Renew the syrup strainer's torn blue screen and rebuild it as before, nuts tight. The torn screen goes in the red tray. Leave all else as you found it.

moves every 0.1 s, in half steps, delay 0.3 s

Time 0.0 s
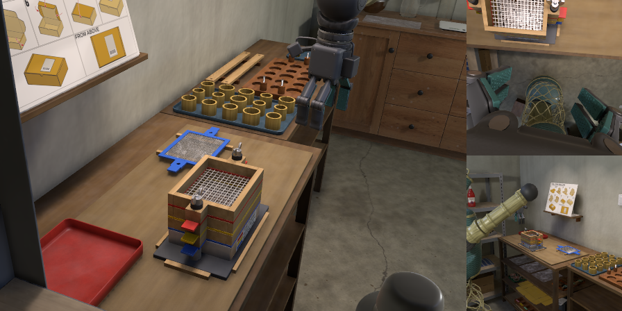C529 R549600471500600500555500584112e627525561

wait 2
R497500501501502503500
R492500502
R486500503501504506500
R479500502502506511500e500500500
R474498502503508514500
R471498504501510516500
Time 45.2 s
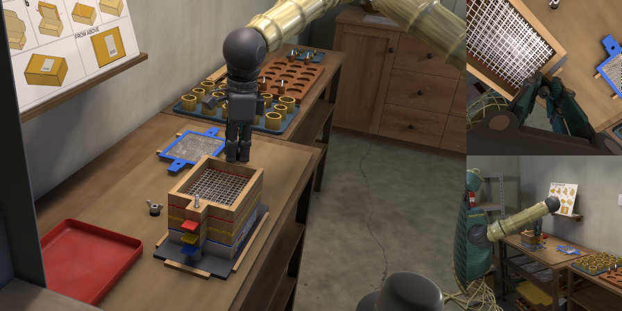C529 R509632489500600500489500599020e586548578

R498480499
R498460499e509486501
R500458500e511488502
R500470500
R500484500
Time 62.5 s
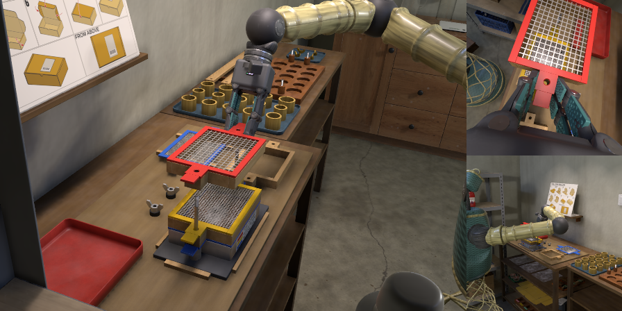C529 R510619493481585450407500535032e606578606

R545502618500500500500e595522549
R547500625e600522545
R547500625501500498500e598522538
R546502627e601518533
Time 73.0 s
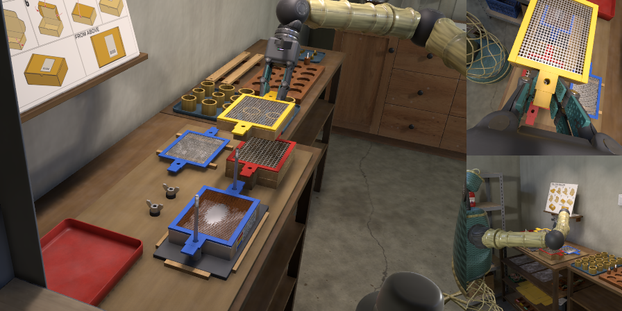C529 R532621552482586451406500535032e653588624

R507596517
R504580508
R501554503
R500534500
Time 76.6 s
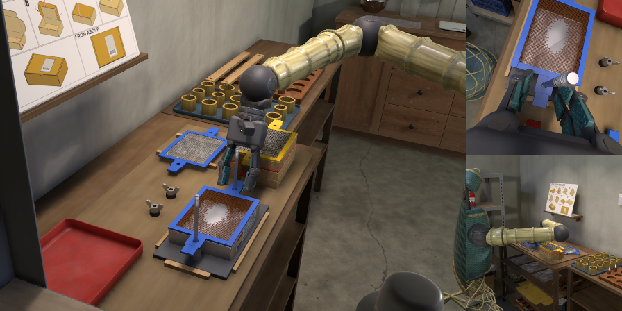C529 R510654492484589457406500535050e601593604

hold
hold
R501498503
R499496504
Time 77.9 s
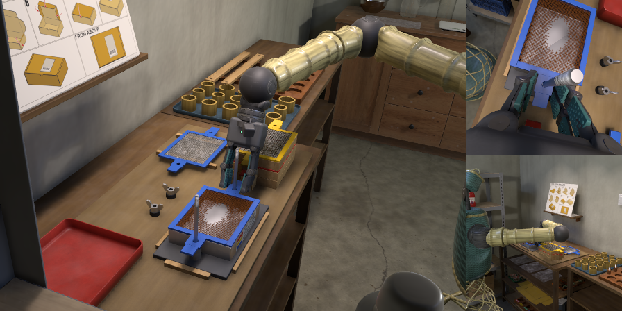C529 R510654493484589457406500535031e601593604

hold
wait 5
R499484497493500503500
R501470496487500505500
R501460498489502505500
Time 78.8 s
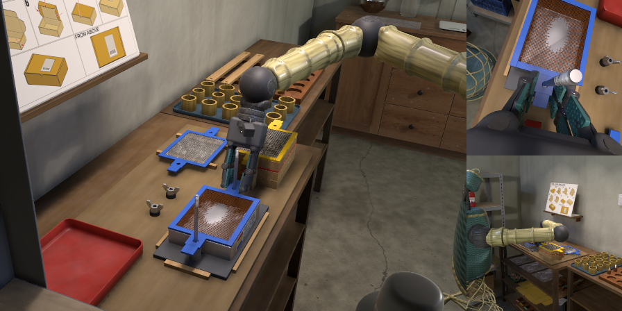C529 R510654493484589457406500535031e601593604

R501458498494502501500e510494507
R499456497
R498456499
R499456497
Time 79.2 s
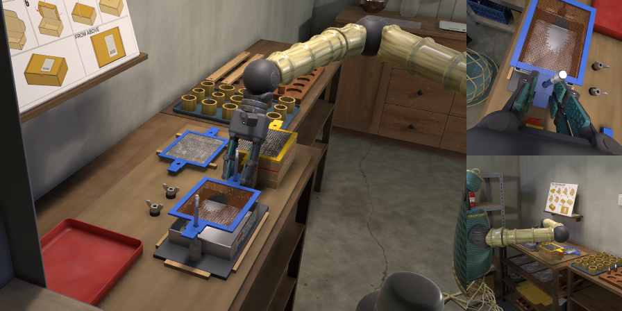C529 R510647493481586452407500536031e604593606

R499452497e501486498
R499452497
R499454497
R498450499
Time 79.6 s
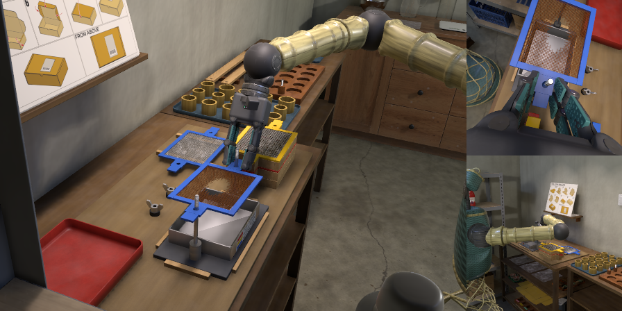C529 R510638493482586452407500536031e604588606

R499452497
R498458499e501484498
R498470499e502496501
R500484500
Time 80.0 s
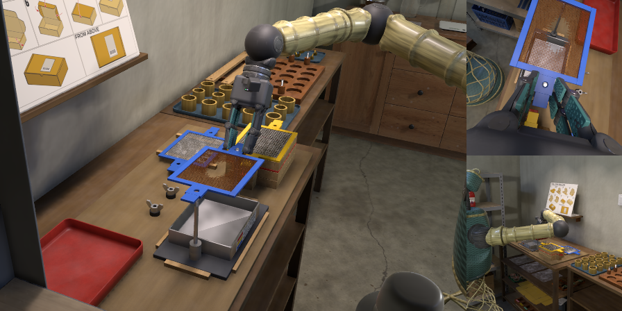C529 R510627493482586452407500536031e605584606

hold
R500498500
hold
R495500497
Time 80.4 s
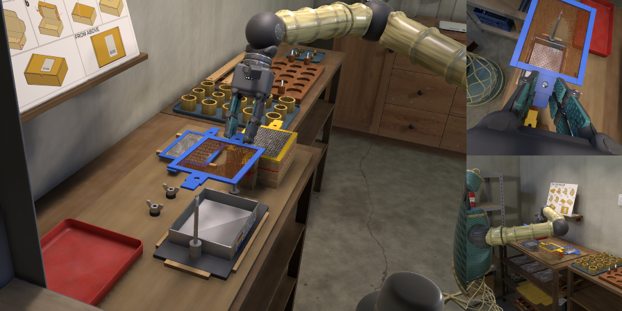C529 R510622492482586452407500536031e605581605

R473500479
R446500458502500501500
R421500438503500499500e418490436
R403500426503500499500e403494419
R395500423503500499500e405498413
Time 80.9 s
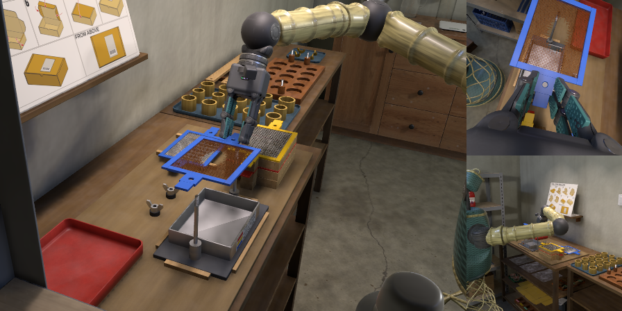C529 R506621490482585451407501536031e602581604

R395498423504500501500e408496405
R396498421e414494399
R396502421503502502500e421498397
R400510426e426504396
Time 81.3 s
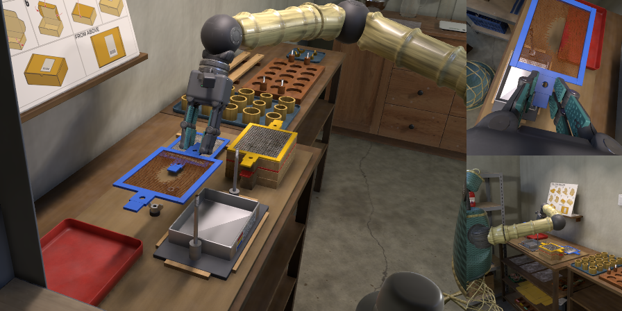C529 R484622474484587454406502535031e582579587

R407518431502500501500e435510397
R422528441502500501500e448518410
R436536451e459520426
R447544461e467528438
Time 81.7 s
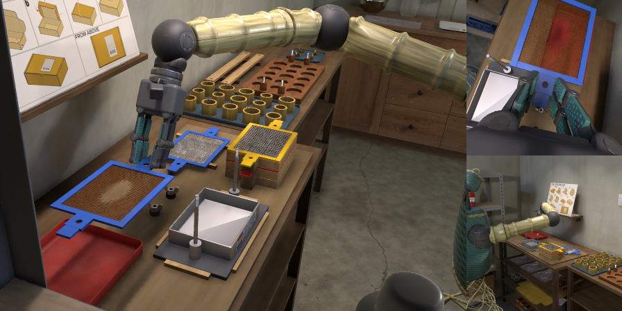C529 R462623458484588456406501535031e564579565

R455554467e473534447
R460564473e477538455
R464570475e479542456
R467572475e480540455
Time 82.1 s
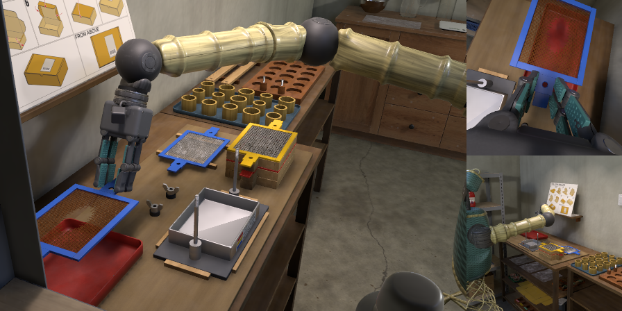C529 R449632448485589456406501535031e554584547

R468568476e485540458
R478552482e487534467
R485534490e492522480
R493516495e495512489
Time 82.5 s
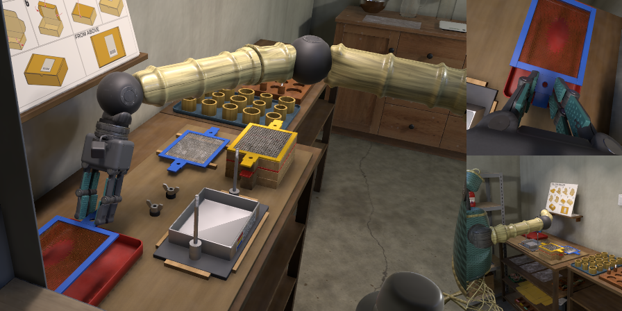C529 R441647442484589456406501535031e550592536

Re500500500
hold
R499498502500500500500
hold
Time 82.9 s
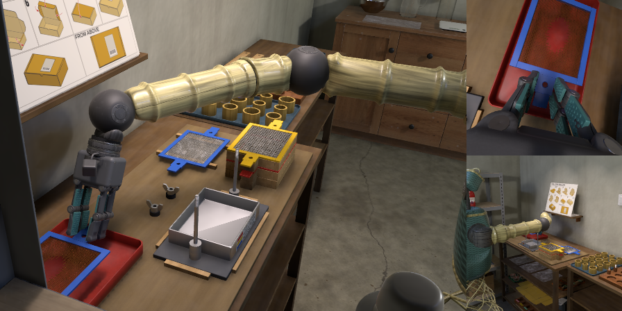C529 R438653440484589457407500535031e548597531

R501502498
R501516498503500499500
R501534498507500497500
R501538496
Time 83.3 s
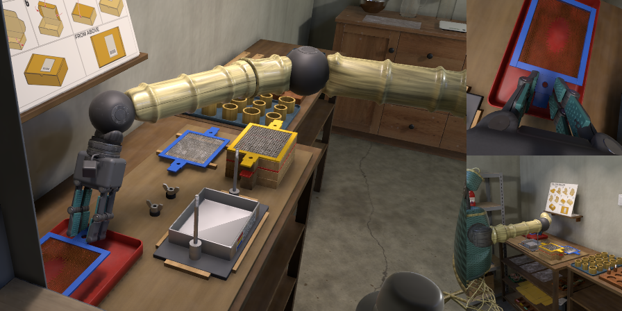C529 R437653440484589457407500535031e548597531

R501530496504500498500
R502516501
hold
hold
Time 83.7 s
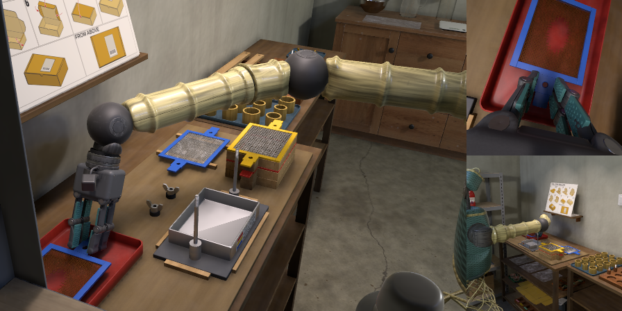C529 R438660440485590460406501535031e547599528

hold
R500498500500500500519
hold
hold
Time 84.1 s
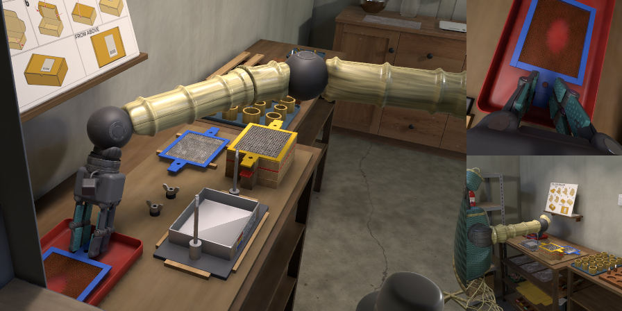C529 R438662440486591461407501535031e547599527

hold
R500494500
R502468501e499488504
R504440508e500474510
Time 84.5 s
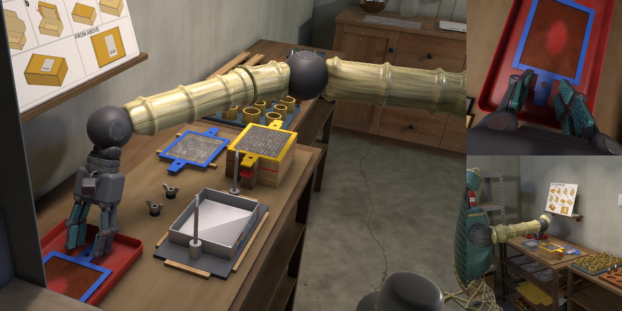C529 R438661440486591461407501535050e547599527

R513438533e512468540
R525454563e518472566
R533478596e534488599
R542494619e544496616
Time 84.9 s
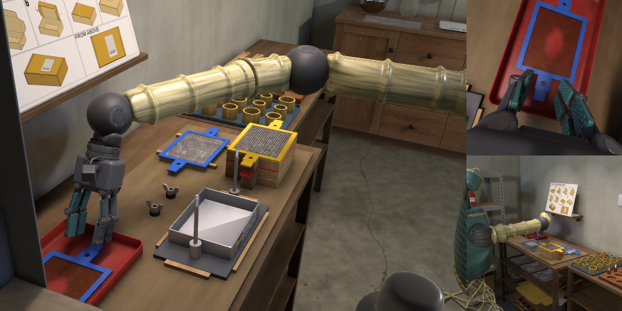C529 R438653441486591461406501535050e547596529

R547500629e552498618
R550506629498498499500e559506616
R547500629e565506610
R548500628498500499500e568504603
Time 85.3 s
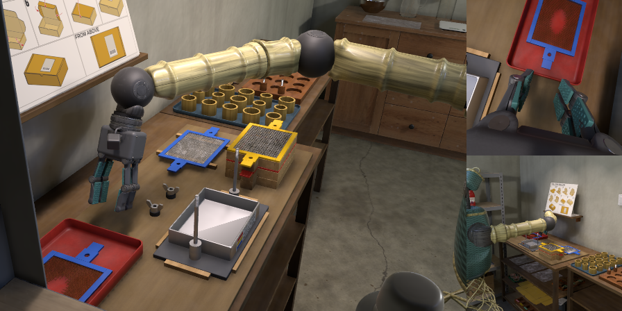C529 R446648463485591461407500536050e554592548

R550506629498500499500e568510595
R546500631e572502589
R548502628e571506580
R547504625e574508575
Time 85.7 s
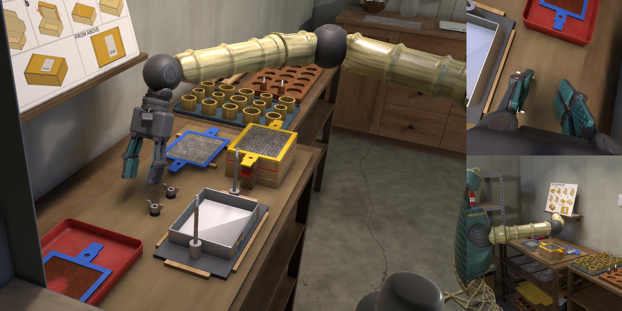C529 R457649491485590459407500536050e568593572

R545500628500500500500e573500570
R548504628e572510564
R547500625498500499500e574508558
R548502628e576504555
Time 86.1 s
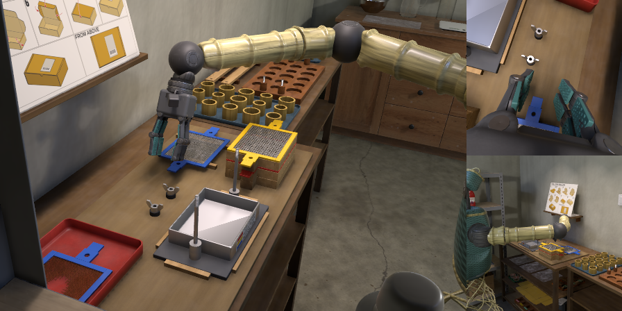C529 R468649520484590459407500536050e584594591

R546502627e574508548
R545498626500498500500e570508543
R542506612e559508534
R537512601500500500500e551508528
